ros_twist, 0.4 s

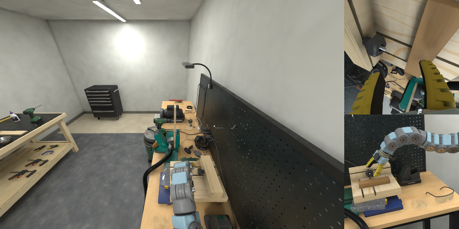R 753 319 1102, 60 17 -78, -77 36 -52, 65. Base. Camera 288 61 1812, 66 59 -47, 67 -75 0

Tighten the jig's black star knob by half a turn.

twist: {linear: {x: 0.026, y: -0.022, z: 0.028}, angular: {x: -1.14, y: -0.07, z: 0.56}}
gripper: {position: 0.065}
cmd_vel: {linear: {x: 0.000, y: 0.000}, angular: {z: 0.000}}
